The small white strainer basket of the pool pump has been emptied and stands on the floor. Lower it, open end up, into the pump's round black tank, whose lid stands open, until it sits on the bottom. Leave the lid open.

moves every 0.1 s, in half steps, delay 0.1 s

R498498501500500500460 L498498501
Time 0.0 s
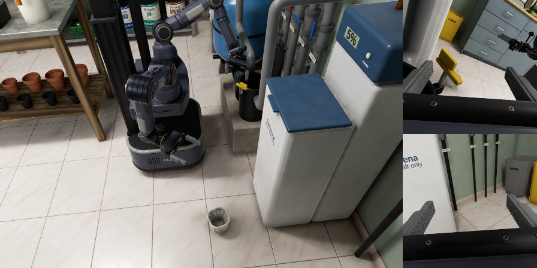C547 R473734443587507451451499413110e432655452 L531736579493507400408461503110e502665661

R506514501499498506460 L494498509
R513536502499496514460 L484498519
R521560504498492523500 L476500529
R525576503497490530500 L472500534
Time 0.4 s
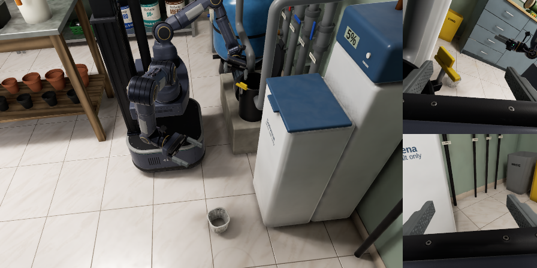C547 R476742443588515454455494411101e435658451 L528736583494507400408461503110e501664664

R525584503497490533460 L469498540
R525588506496490535460 L466498544
R524594509497488537466 L461498547
R523596507497488537500 L459498548
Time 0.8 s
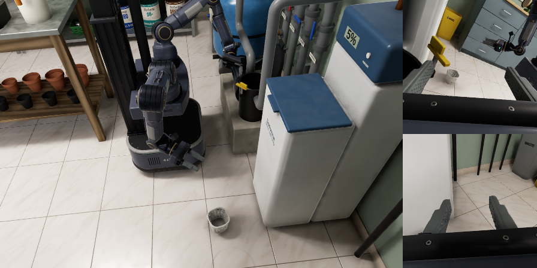C547 R482761444585536461465481408043e444665448 L521736592494507400408461503110e497661669

R520596506496488535500 L459498551
R520594506496488535500 L459500551
R520594506497490537500 L459500548
R518590506497490537500 L463498546
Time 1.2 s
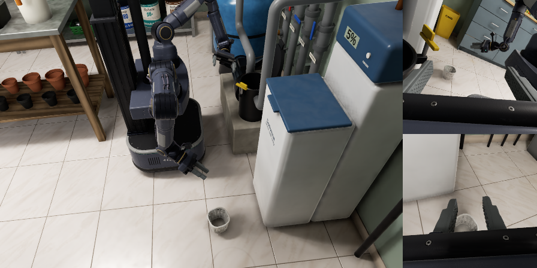C547 R487782445576556467480472406038e454674447 L512736603494507400408461503110e492659675

R517592504497488537500 L465498543
R517594504497488537500 L469498540
R517594504496490535500 L471500537
R515592502496490535500 L473500533
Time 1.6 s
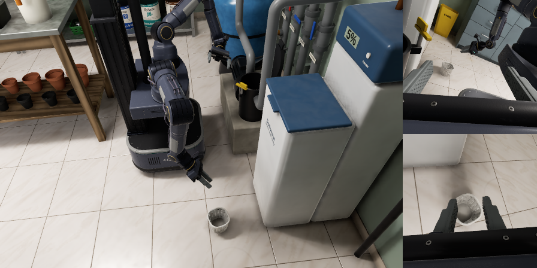C547 R490800445563572471494467406038e464681449 L507736611494507400408461503110e489658679

R514592501497488537500 L476498526
R513592499497488537500 L480498524
R512592497495488538500 L486500516
R512590497494488536500e561560542
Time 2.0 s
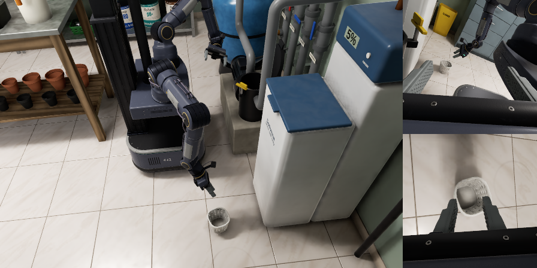C547 R494824445541587474515466407038e482695456 L502736617494507400408461503110e485657682

R510582494497490533500e552558543 L498500501
R507576493497492530500
R509566492496492528500e551558556
R506554491496494524500e542552554
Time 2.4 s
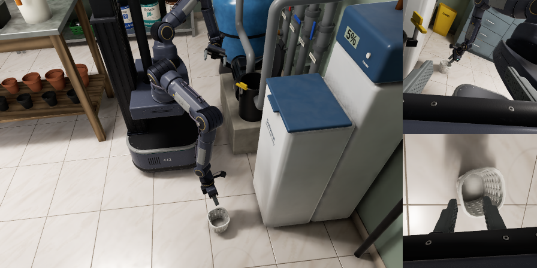C547 R496841444522594474529469410038e493708466 L502736617493507400408461503110e485657682

R505536492498496515500e530538540
hold
hold
hold
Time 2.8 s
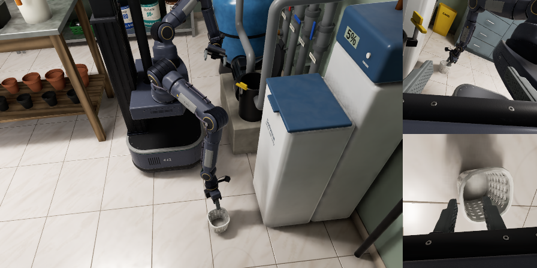C547 R496845443516595474533470410038e497713471 L502736617493507400408461503110e485657682

hold
R500500500
R498504501501500502500
R490518504509502506500
R484532505516502511500
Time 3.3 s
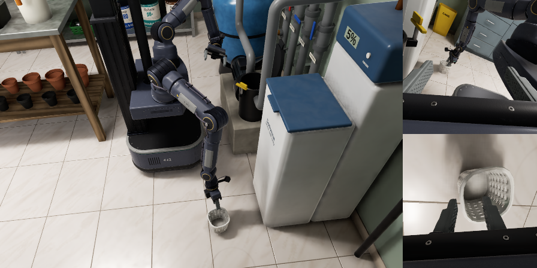C547 R496847443514596476533473409038e495714470 L502736617493507400408461503110e485657682

R486538504518502515500 L498498501
R491536501517504513500
R495534496512504509500e434538470
R497532495e451538485
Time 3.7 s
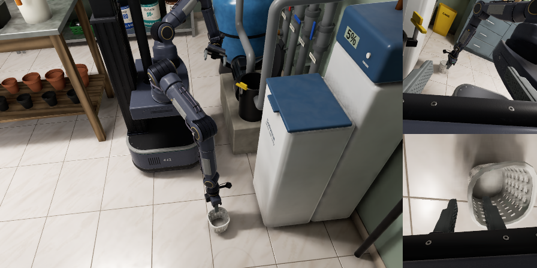C547 R493856443504599488532487406038e481721462 L502736617493507400408461503110e485657682

R501518497501500502500
hold
hold
hold
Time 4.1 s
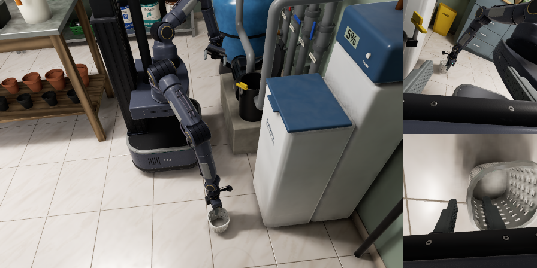C547 R494858443503599489532488406038e478724461 L502736617493507400408461503110e485657682

hold
hold
hold
hold
R500498500500500500462
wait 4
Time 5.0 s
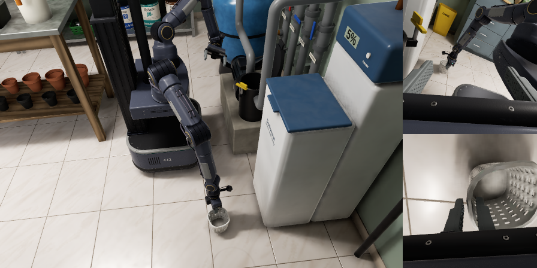C547 R494858443503599489532488406004e478723461 L502736617493507400408461503110e485657682

hold
R500494500
R498478501
R498458501
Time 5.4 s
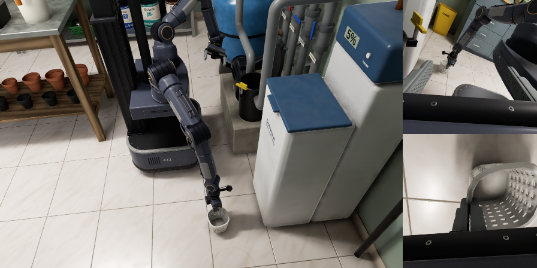C547 R493856443503599489532488406002e479721461 L502736617493507400408461503110e485657682

R498440504
R495430508
R494432509500500500500
R494444509
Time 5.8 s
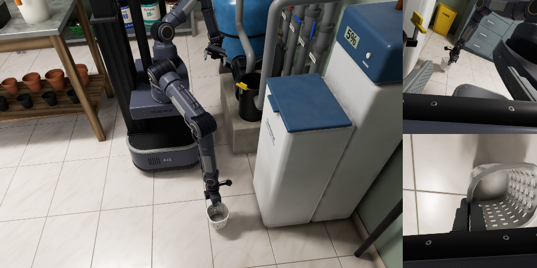C547 R493843444504599488532488406002e486707460 L502736617493507400408461503110e485657682

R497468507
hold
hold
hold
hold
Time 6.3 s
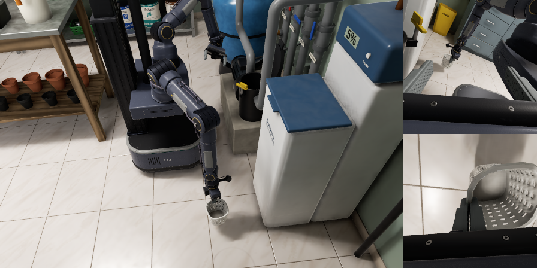C547 R492839445503599489532488406002e488703461 L502736617493507400408461503110e485657682

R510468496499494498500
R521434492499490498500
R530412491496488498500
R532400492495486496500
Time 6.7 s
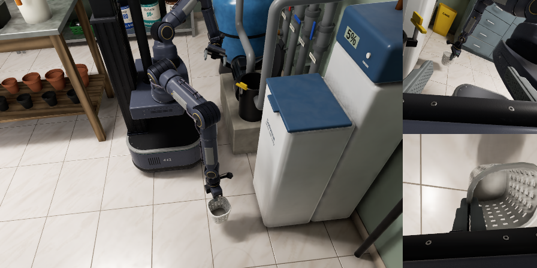C547 R496827444506599487538486409002e489692461 L502736617493507400408461503110e485657682

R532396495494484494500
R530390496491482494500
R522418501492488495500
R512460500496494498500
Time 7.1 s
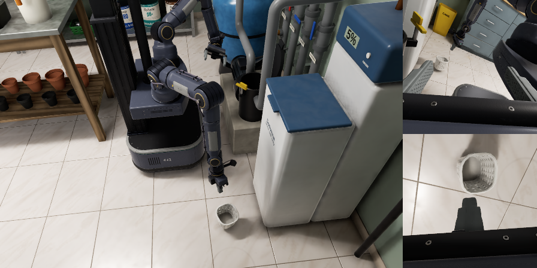C547 R502808443511598483547480414000e492676465 L502736617493507400408461503110e485657682

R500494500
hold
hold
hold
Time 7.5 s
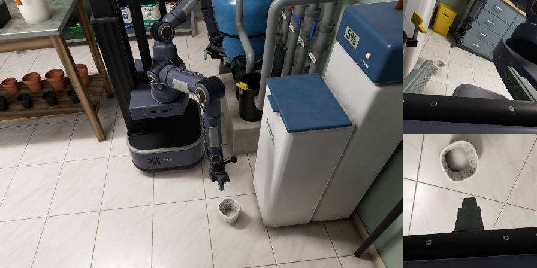C547 R503806443511598483548479415000e493671467 L502736617493507400408461503110e485657682

hold
R501522509497496499538
R504548518496490498500
R508566528496486498500
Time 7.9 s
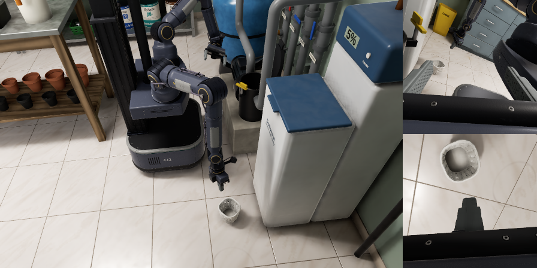C547 R503811445512598482551478417000e498677471 L502736617493507400408461503110e485657682

R505576532493484497500
R507588534492482498500e558606568 Le500498500
R507588531492482498500e539608563
R505584527493484497500e524602558
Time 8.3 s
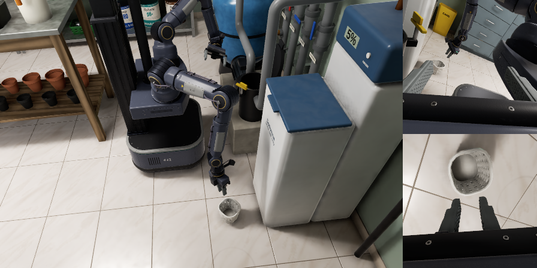C547 R505829451516596479560474425038e509698483 L502736617493507400408461503110e485657682

R507580524493484497500e513596551
R508566516493488497500e501574532
R506552510496490498500e496560524
R503528505e497532514
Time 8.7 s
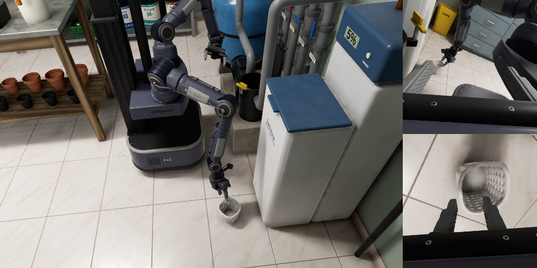C547 R506844455520595477567470432038e510715491 L502736617493507400408461503110e485657682

R501510502499498498500e499514510
Re500500500
R500498500
hold
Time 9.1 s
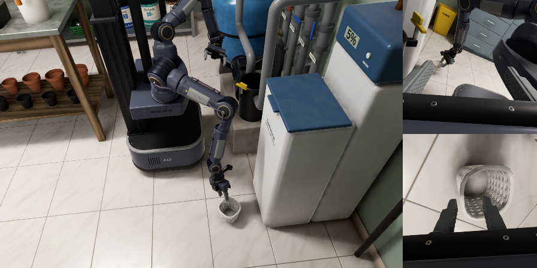C547 R506846455521595477567469433038e510716491 L502736617493507400408461503110e485657682

R500500500501500502500
R493516500509502506500
R487530498515506512500
R487536498518506515500
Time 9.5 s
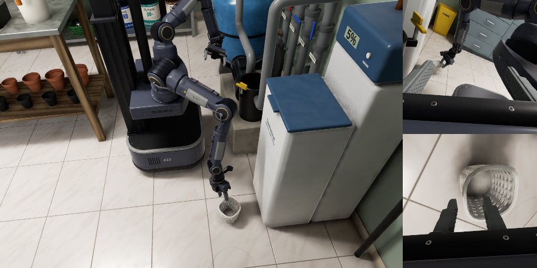C547 R505848455517597481567474431038e509716488 L502736617493507400408461503110e485657682

R494534501517506513500
R500530493511504510500
R503530493505502504500
R500522496503502501500
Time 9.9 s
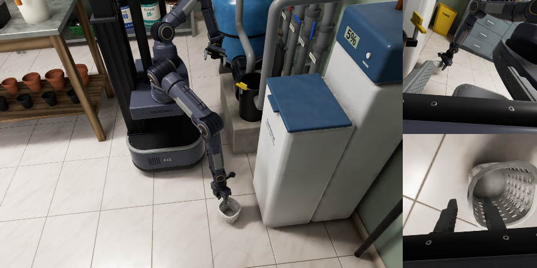C547 R505856454508599490566487426038e489721467 L502736617493507400408461503110e485657682

R500510500
hold
hold
R498500501500500500462
hold
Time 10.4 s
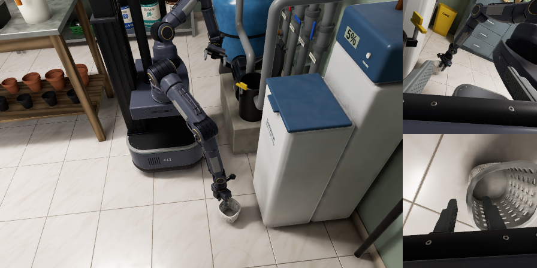C547 R505858454508599491566488426038e486723466 L502736617493507400408461503110e485657682

hold
hold
hold
hold
hold
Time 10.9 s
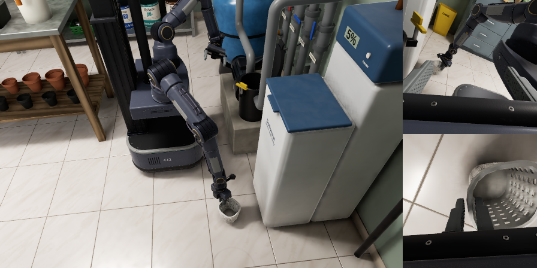C547 R505858454508599491566488426003e486723466 L502736617493507400408461503110e485657682

hold
R500496500
R500484500
R500468500
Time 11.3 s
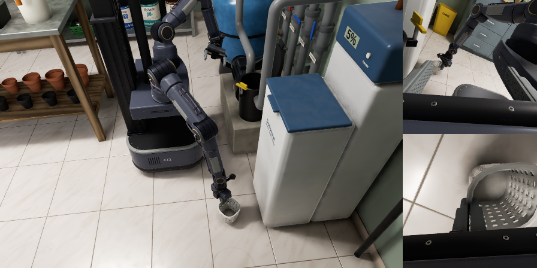C547 R504857454508599491566488426002e487722466 L502736617493507400408461503110e485657682

R499448503
R495432508
R494430509
R491440508
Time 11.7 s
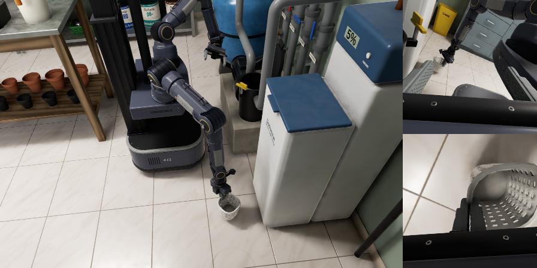C547 R504844456508599491566488426002e497708470 L502736617493507400408461503110e485657682

R493458504
R497482502
hold
hold
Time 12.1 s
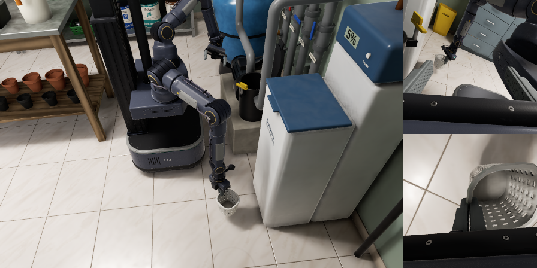C547 R503839456508599491566488426002e499703471 L502736617493507400408461503110e485657682

R509468495499496498500
R516434488499492498500
R521410485498490497500
R518402484495490496500
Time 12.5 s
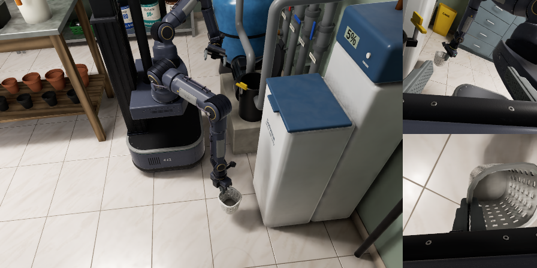C547 R505830454509599490568487428002e500696470 L502736617493507400408461503110e485657682

R521394485492490495500e498400508
R520392487492490495500e494400513
R518390491491490494500
R516390495490490492500
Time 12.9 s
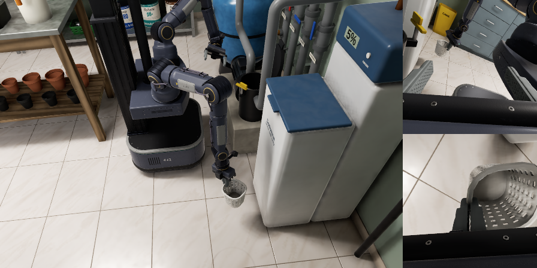C547 R510807451513598486573481435002e499675472 L502736617493507400408461503110e485657682

R515388498490488492500
R513392502489490493500
R511388507489490493500
R509392511490490495500e459408537
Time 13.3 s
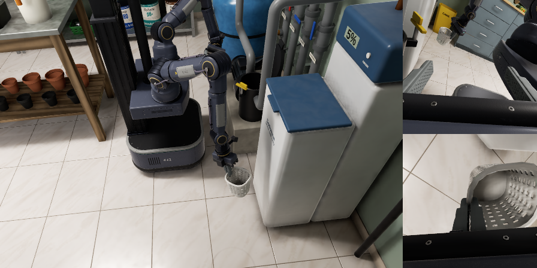C547 R513781452521595479577470444002e498649486 L502736617493507400408461503110e485657682

R507392515492490495500
R504392521492490495500
R502396527496490498500
R501396532497488499500
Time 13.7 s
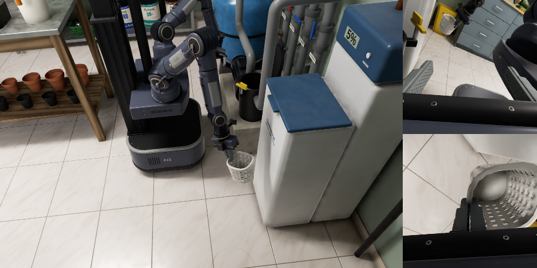C547 R514758456526594476580466451002e481629490 L502736617493507400408461503110e485657682

R498394534497488499500
R496396543500488500500
R494402548501490502500
R494404555501490502500
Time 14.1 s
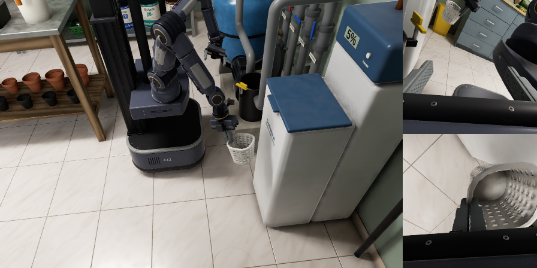C547 R514738463527593477584465458002e459619489 L502736617493507400408461503110e485657682

R491408562503488501500
R490412565503488501500
R490414572504488500500
R492420575506488501500
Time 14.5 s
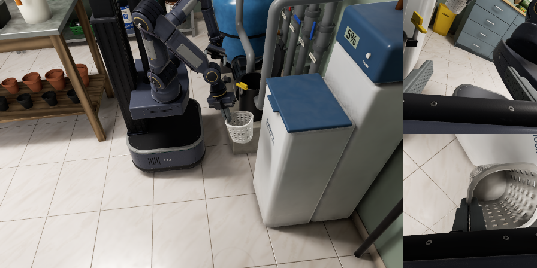C547 R512718477528594480587466465002e440612500 L502736617493507400408461503110e485657682

R491424581506488501500
R491430585506488499500
R491434592508488498500
R492442594509488499500
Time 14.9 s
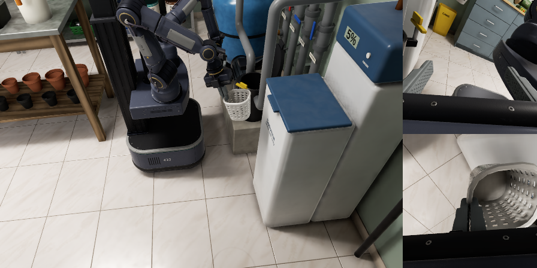C547 R510701497530594487590467473002e422611509 L502736617493507400408461503110e485657682

R494448597509488499500
R497452605511486498500
R500462608511486498500
R503470611512486500500
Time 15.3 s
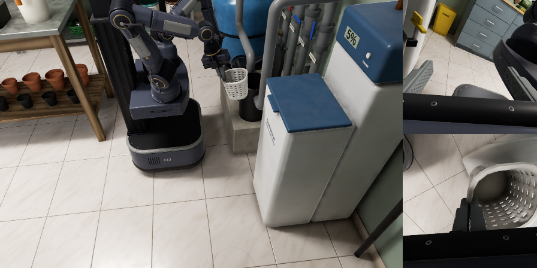C547 R509691519532595495592468480002e417612508 L502736617493507400408461503110e485657682

R506480613512488504500
R510486616510488505500
R515498613509486506500
R520506610507486507500
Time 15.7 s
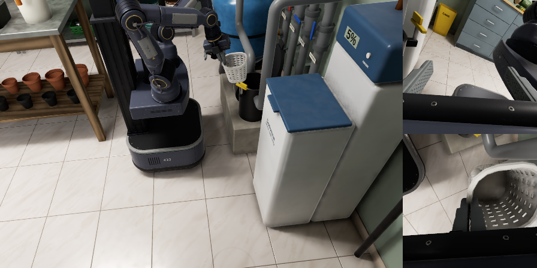C547 R511688543528596504595472487002e430611502 L502736617493507400408461503110e485657682

R526516606504488510500
R531526601501490509500
R539536594498490508500
R543542586497490507500
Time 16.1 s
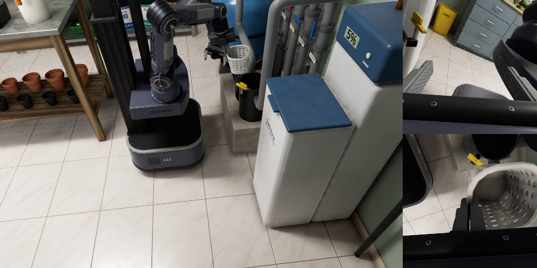C547 R519694564521598506598480495002e462615500 L502736617493507400408461503110e485657682

R550548582494490506500e638546544
R555552574494490506500
R560558567494492506500
R562560558496494505500
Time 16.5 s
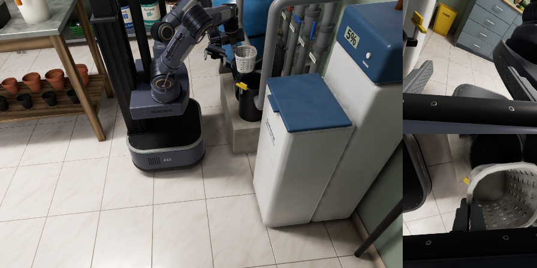C547 R531705581515599502599485503002e489625512 L502736617493507400408461503110e485657682

R559558546498496504500
R554552535498498501500
R549544526
R540534520500500500500
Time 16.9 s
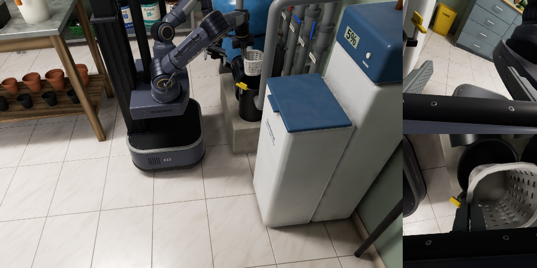C547 R542717590512599501599488505002e502636522 L502736617493507400408461503110e485657682

R524520509
hold
R499496498
hold
